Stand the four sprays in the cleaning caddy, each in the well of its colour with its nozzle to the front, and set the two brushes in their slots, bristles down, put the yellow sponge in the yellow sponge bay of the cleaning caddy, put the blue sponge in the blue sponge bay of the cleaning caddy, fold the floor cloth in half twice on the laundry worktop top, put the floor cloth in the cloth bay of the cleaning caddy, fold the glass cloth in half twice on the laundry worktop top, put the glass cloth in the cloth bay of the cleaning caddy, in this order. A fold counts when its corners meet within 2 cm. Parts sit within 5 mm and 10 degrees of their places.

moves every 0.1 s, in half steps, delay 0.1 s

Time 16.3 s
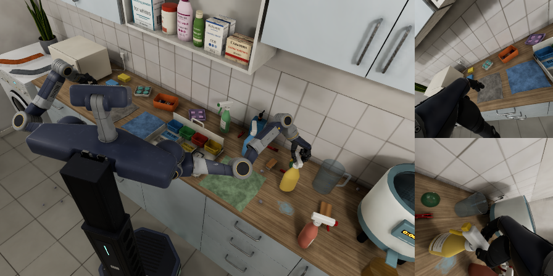C545 R626736453503591458600501509018t516530624i523563625m506563625r489543556l478542551e546717421 L355714540500600500473500404096t515512623i524395624m506394625r490460566l479462560e304713474

R447472524500476500500e500512475
R430480535500468500500
R423486539500464500500
R426488538502462501500
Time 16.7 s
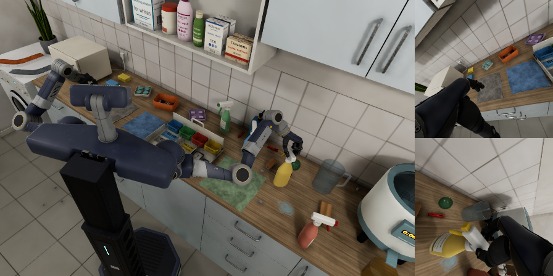C545 R614732459512591459596500529018t516530624i523563625m506563625r489543556l478542551e546721415 L355714540500600500473500404096t515512623i524395624m506394625r490460566l479462560e304713474

R432488535502462501500
R435490534501462503500
R439492531499462502500e496514487
R440490529500462500500
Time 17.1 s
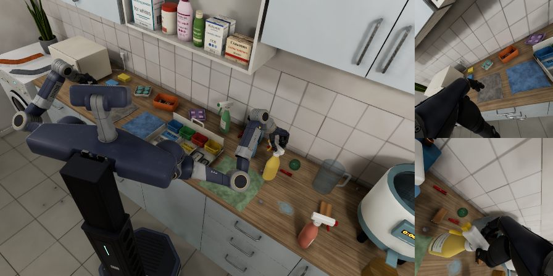C545 R600731468523591465583500555018t516530624i523563625m506563625r489543556l478542551e544727412 L355714540500600500473500404096t515512623i524395624m506394625r490460566l479462560e304713474

R440490528501462503500
R443490527501462503500
R445492528500462500500
R446492526500462500500
